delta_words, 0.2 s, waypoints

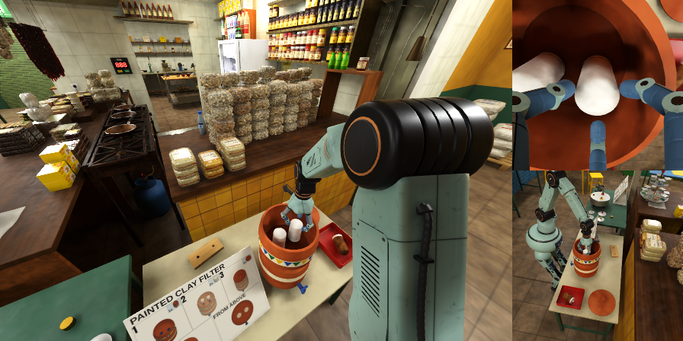R 167 569 445, 1 100 0, 100 -1 5, 54, tips 0 -35 146, 30 17 146, -30 18 147. Base. Camera 889, 0 58 82, 100 0 0

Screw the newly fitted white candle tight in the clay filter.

R away 1 ccw 27 open 1t500500500i501501501m500500500 B500500500
